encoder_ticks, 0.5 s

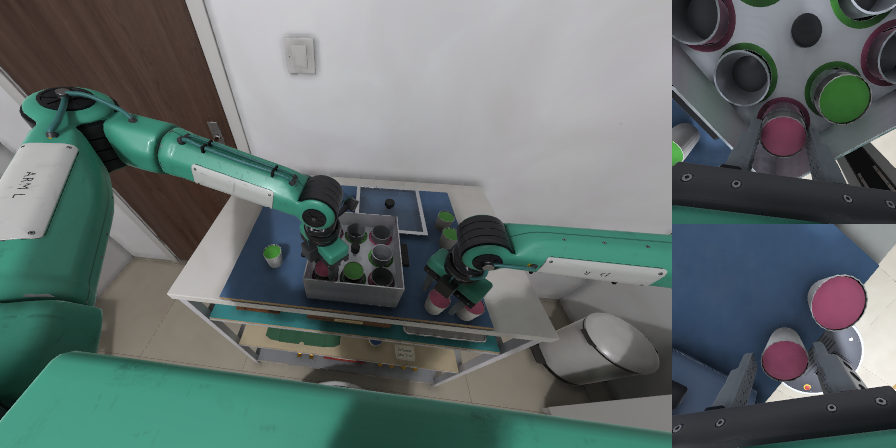R joints 88 55 -101 137 -100 83 -52, 386 -208 65, 0 0 -100, -71 -70 0, 62. L joints 103 28 -108 125 92 -74 50, 417 65 101, 0 -1 -100, -71 -71 0, 48. Torso joints 658. Base. Camera 134 8 568, 67 8 -74, 11 -99 0
3050,2676,904,3604,913,2989,1453,62,3217,2372,820,3475,3096,1211,2615,48,658,0,0,2048

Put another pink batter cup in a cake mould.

3058,2678,911,3607,926,2995,1452,44,3225,2374,828,3477,3109,1205,2615,63,658,0,0,2048
